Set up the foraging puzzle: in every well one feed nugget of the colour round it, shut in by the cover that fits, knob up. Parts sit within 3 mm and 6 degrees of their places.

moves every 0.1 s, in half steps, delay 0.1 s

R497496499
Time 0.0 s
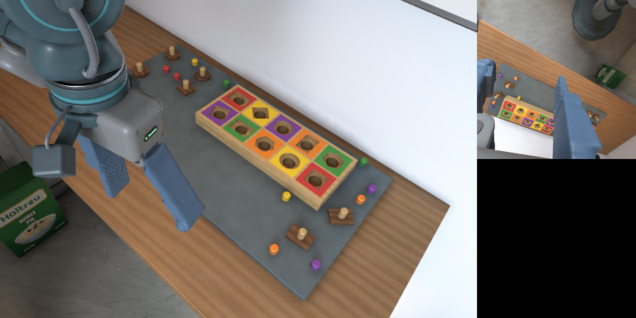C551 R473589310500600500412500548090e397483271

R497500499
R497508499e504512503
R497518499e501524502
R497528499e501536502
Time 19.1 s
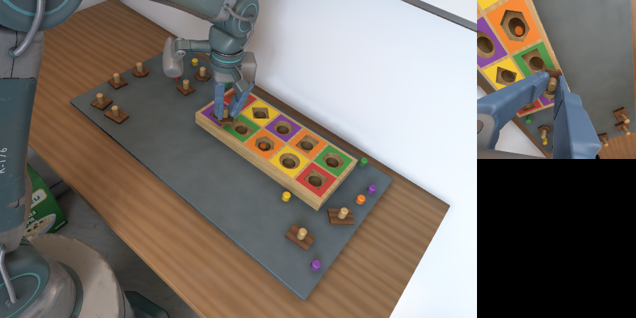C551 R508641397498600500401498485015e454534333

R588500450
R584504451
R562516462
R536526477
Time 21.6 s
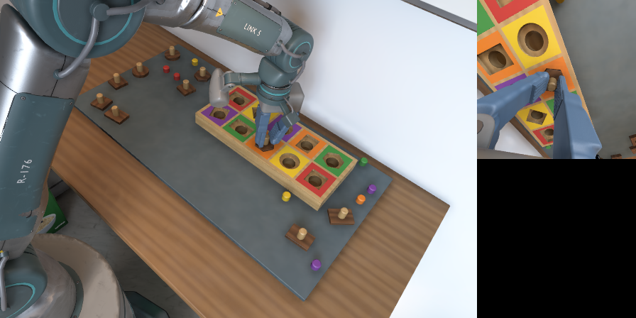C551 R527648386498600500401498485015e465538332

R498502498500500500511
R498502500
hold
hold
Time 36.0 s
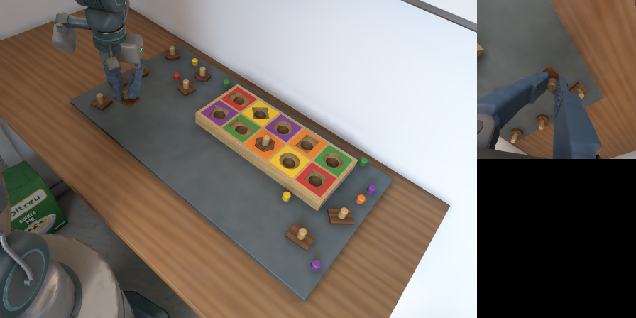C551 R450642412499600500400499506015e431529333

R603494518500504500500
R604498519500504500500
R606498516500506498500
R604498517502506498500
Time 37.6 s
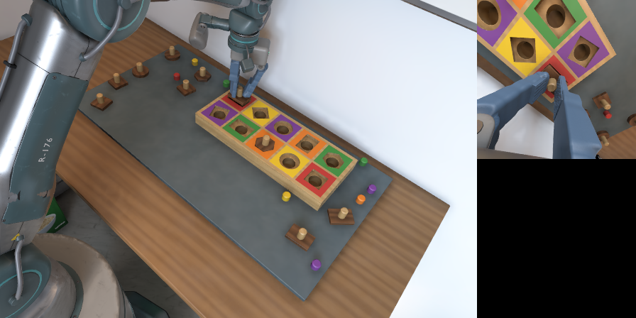C551 R513646424498600500402498517015e462547352

hold
hold
R496498499
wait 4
R498500498500500498500
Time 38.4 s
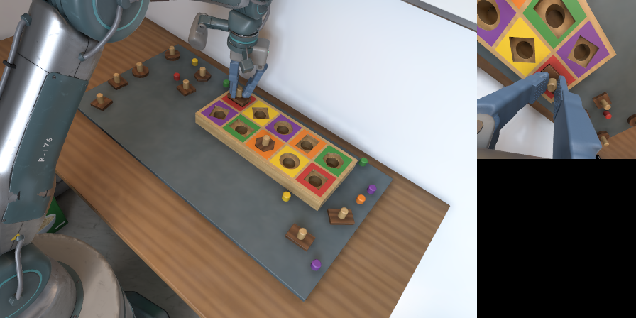C551 R512646424498600500402498517015e462547352

R498506498
R498508500
R500506500
hold
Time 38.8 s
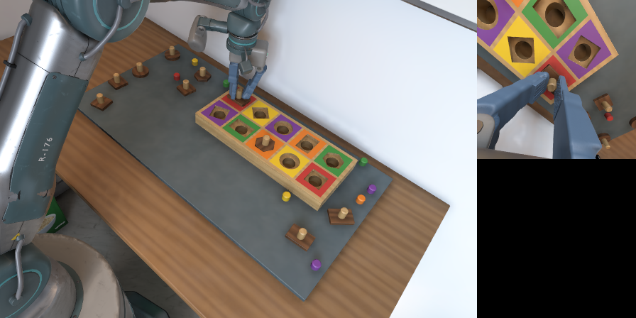C551 R512647424499600500401499517015e462547352

hold
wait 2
R498500498
R498504498500500500511
hold
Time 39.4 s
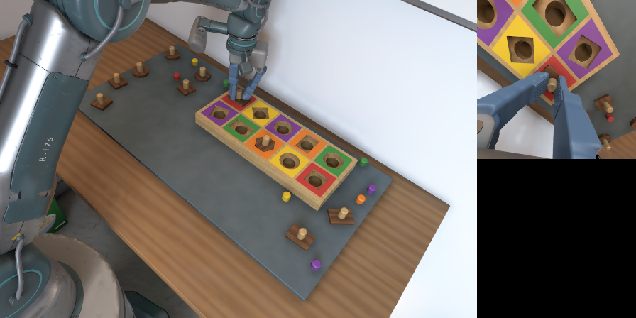C551 R512648424499600500401499517015e462548352

hold
hold
hold
hold
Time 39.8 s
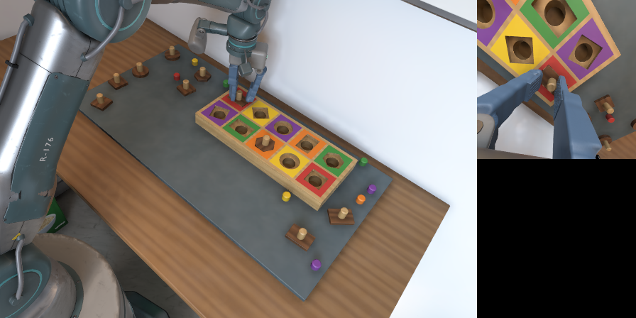C551 R512649424499600500401499517026e462548352

R493470505504500501500
R487446517507502505500
R478450549512502512500
R471476579518504517500
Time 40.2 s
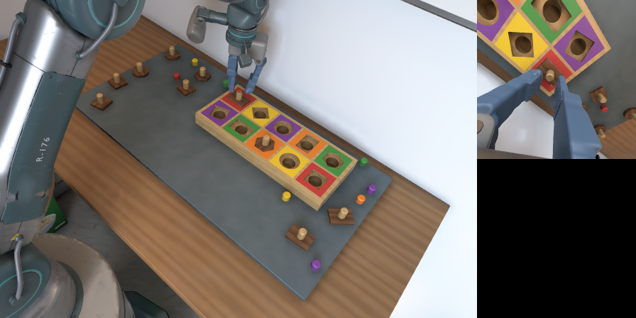C551 R510641429495600505402494518026e461547352

R468502593520504518500
R468518589521504517500
R476534564520504517500
R485540535518504515500
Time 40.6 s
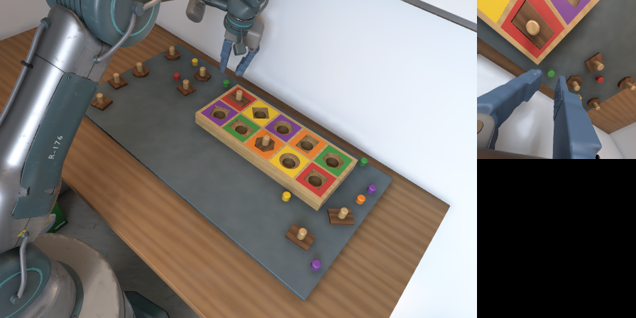C551 R504644447483597519404479519026e464554359

R494526511512502508500
R496508502
hold
hold
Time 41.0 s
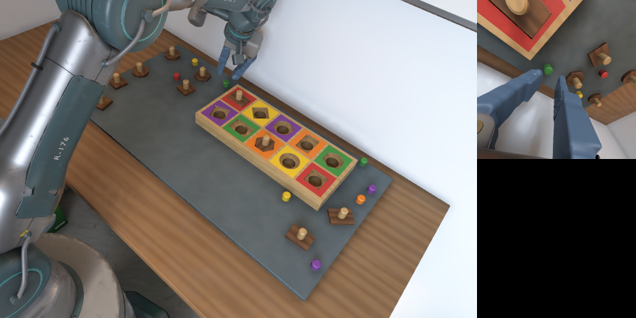C551 R503648449479595524405474519026e466555359

R499524498
R499544498
R500542500503500501500
R499522498
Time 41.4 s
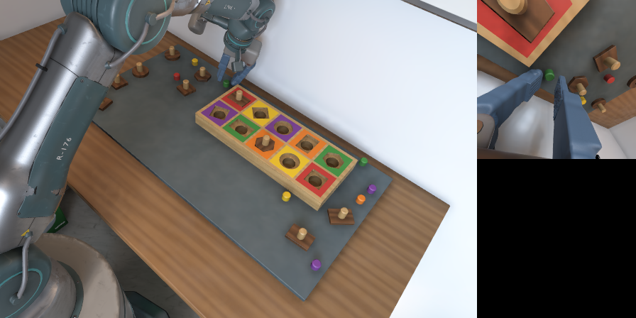C551 R503654449479595524405474519026e466557360

R501508497500500500500
hold
hold
R497496499500500500491
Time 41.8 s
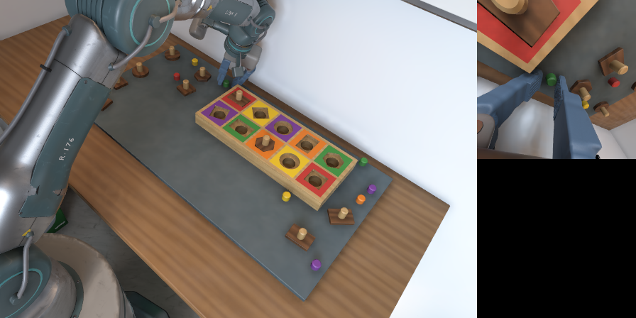C551 R503657449479594525405474518026e467558361

hold
hold
R499498498
R499494498
R499476498
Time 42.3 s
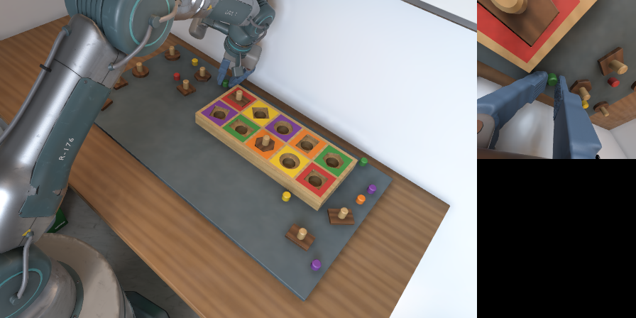C551 R503656449479594525405474518017e467558361

R499460498
R499468498
hold
hold
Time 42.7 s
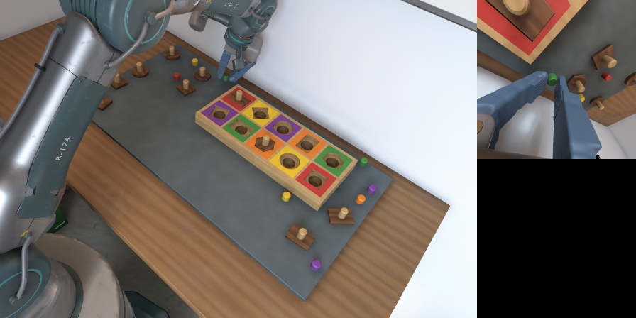C551 R503651449479594525405474518017e466557360

hold
hold
R500466487502504499500
R506438471501506497500
R512436438499508498500
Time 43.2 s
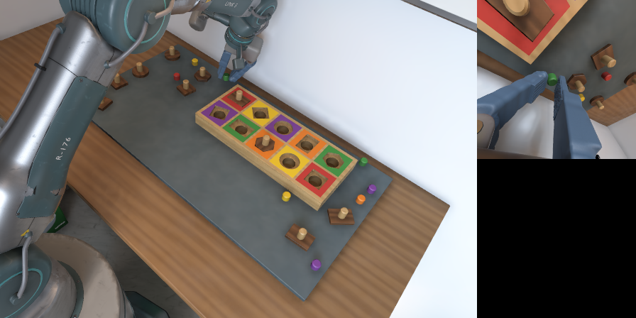C551 R504647447479594526406474520017e465552356

R519456412500508500500
R523474396500508500500
R523486392499508498500
R522496391497508499500
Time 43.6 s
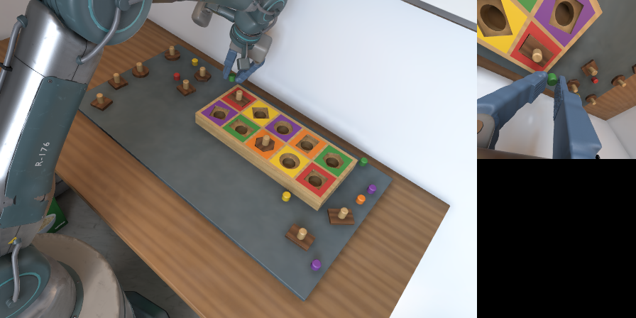C551 R508639428482594527407475526017e462541342

R521504393497508499500
R520518397499508498500
R519532408499508498500
R512540440497506499500
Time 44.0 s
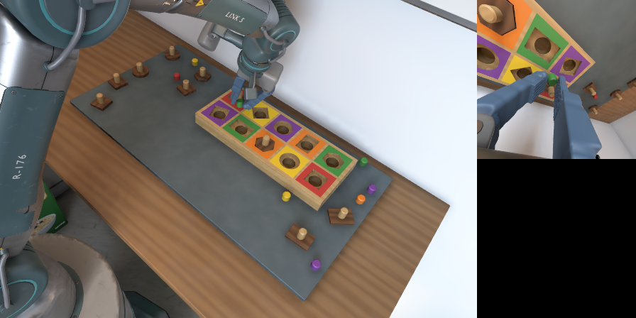C551 R513642406484595529408475532017e461536331

R503540476497504499500
R499526496
R497508499499502498500
hold
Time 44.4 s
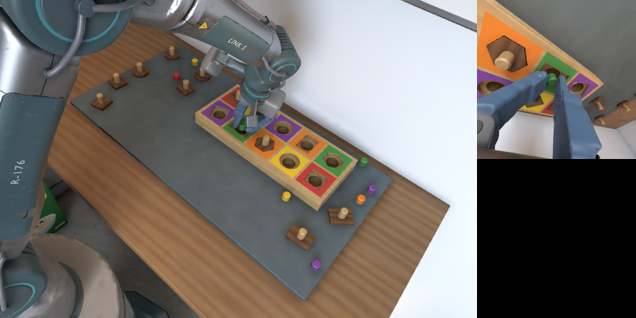C551 R514649401485595528409476534017e463537331

hold
hold
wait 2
R498496501
hold
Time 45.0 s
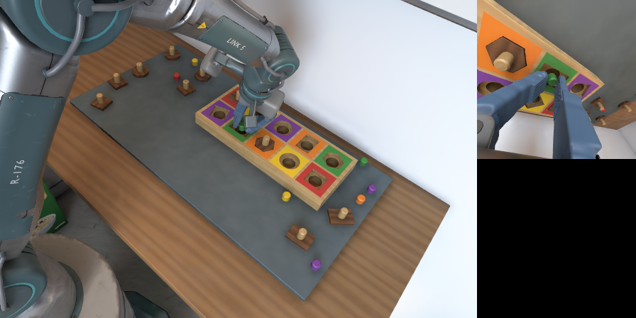C551 R514649401486595528409476535017e463536331

hold
hold
R499498498500500500503
hold
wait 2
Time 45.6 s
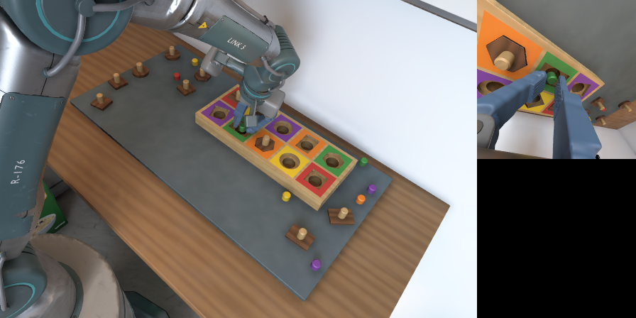C551 R515649401486595528409476535020e463537331

hold
hold
hold
hold
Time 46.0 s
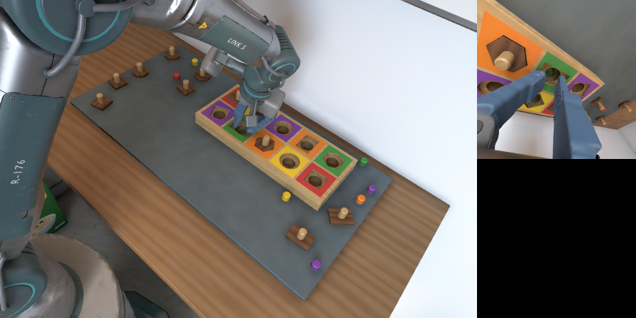C551 R515649401486595528409476535020e463537331

hold
R489468512
R483442531500500500506
R468444559
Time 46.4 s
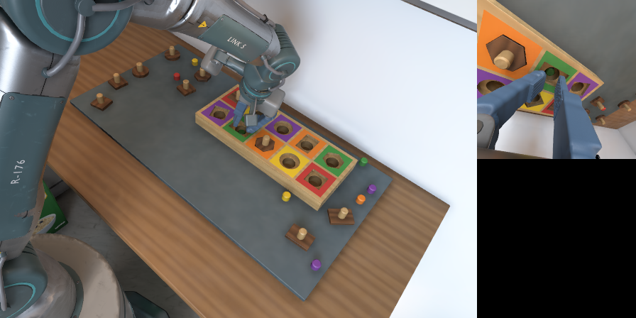C551 R514646402486595528409476535020e462536331

R456466584
R451484599501500502500
R449494600
R449496598
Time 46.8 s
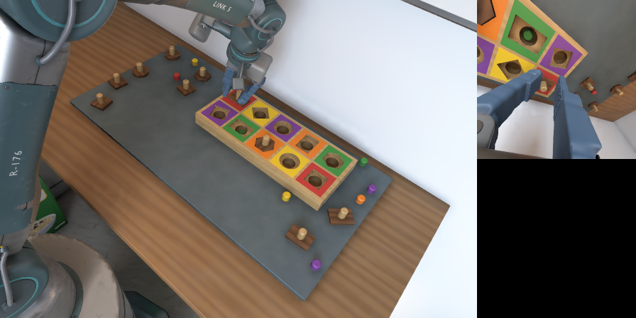C551 R505638421485595527410476535026e458538339

R449496598
R450498600
R450498600
R450500597
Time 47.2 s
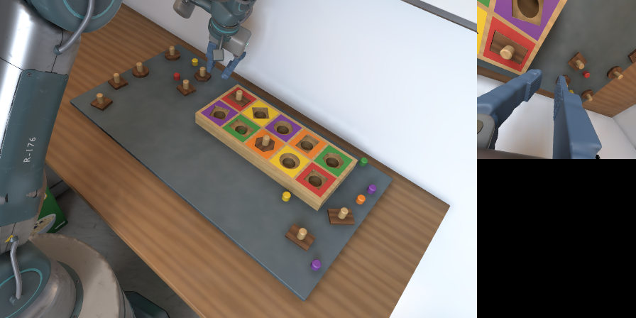C551 R494638443485595527410476535026e456545352

R450502597502500503500
R452512596
R455524590
R466540563
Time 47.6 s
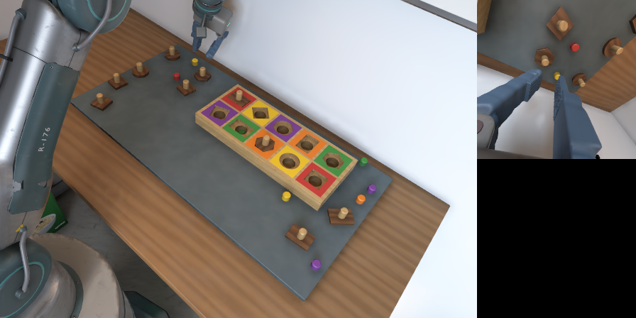C551 R485639462484595527410475535026e455552362

R483546534
R494530512
hold
hold
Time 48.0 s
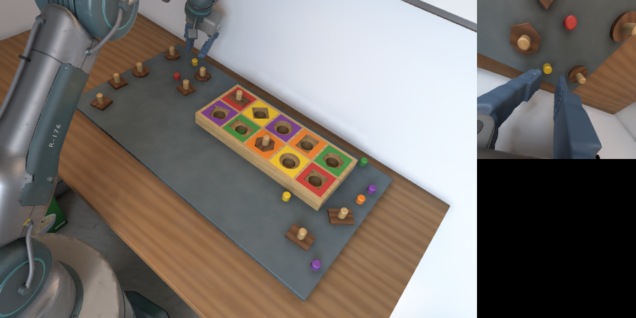C551 R480648472484595528410474535026e454560370

hold
hold
hold
R502498496
hold
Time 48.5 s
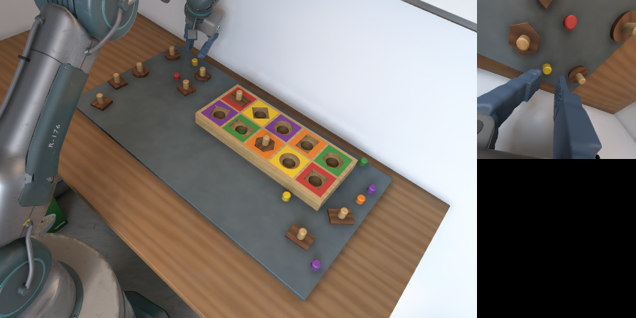C551 R480648472484595528410474535026e454560370

hold
hold
R502520496
R504542495
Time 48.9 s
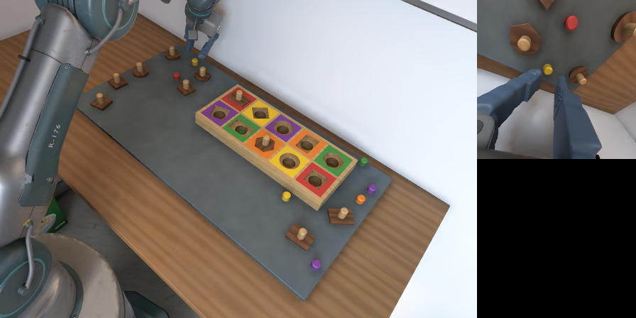C551 R480648471484595528410474535026e454560370

R503542498
R502524496
hold
R500500497
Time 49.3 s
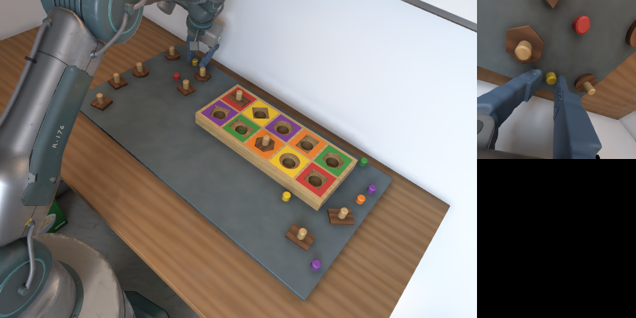C551 R481656471484595528410474535026e455562371

hold
R499498498500500500491
hold
hold
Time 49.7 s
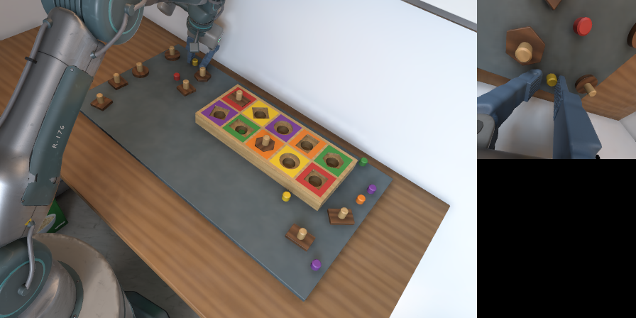C551 R481657471484595528410474535025e455562371

hold
hold
hold
R500484497
R500464497
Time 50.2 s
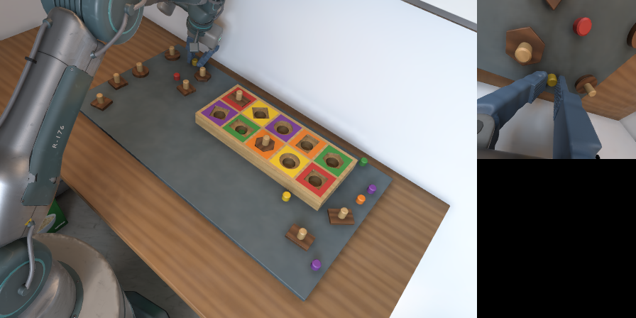C551 R481656471484595528410474535017e455562371

R499462498
R499478498
hold
hold
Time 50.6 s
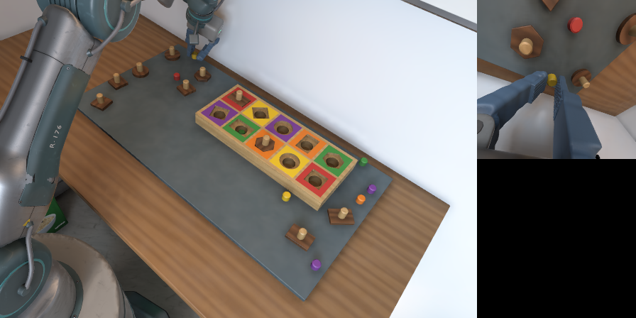C551 R481651471484595528410474535017e455560370

hold
hold
R508468487502496499500
R522440472500494497500
R541436447501494497500
